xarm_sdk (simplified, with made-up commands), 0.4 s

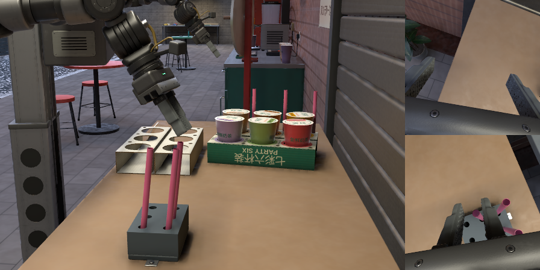R 313 -669 252, 49 -21 -85, -36 -93 2, 26. L 533 450 307, 61 -5 -79, -9 -100 -1, 104. Base. Camera 252 -1611 469, 10 97 -24, 99 -11 0
right.set_servo_cartesian([313.3, -668.8, 251.8, 178.7, -32.3, -20.3])
right.set_gripper_position(201)
left.set_servo_cartesian([533.4, 450.1, 306.8, -179.6, -37.9, -5.2])
left.set_gripper_position(802)
base.move(0.0, 0.0, 0.0)

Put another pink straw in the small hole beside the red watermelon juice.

right.set_servo_cartesian([311.5, -668.4, 233.9, 178.9, -32.7, -20.4])
right.set_gripper_position(222)
left.set_servo_cartesian([533.5, 450.2, 306.8, -179.6, -37.9, -5.2])
base.move(-0.1, 0.0, 0.0)
